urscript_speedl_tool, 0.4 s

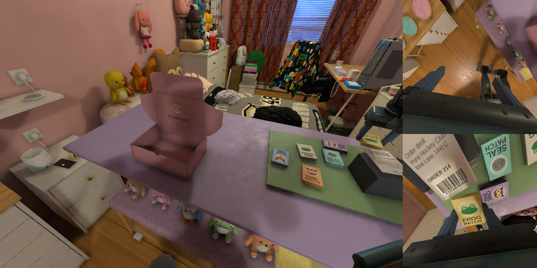R 612 347 443, 10 98 16, -83 0 55, 54. L -474 132 182, 0 100 0, 98 0 21, 110. Base. Head -12 36. Camera 443, 0 59 81, 100 0 0

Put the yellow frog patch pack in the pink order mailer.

speedl(in_tool([0.164, 0.177, -0.062, -0.02, 0.01, -0.05]), a=5) # right
rq_move(154) # right
speedl(in_tool([0.000, 0.000, 0.000, 0.00, 0.00, 0.00]), a=5) # left
rq_move(0) # left
set_base([0.000, 0.000, 0.000])
set_head([0.00, 0.00])
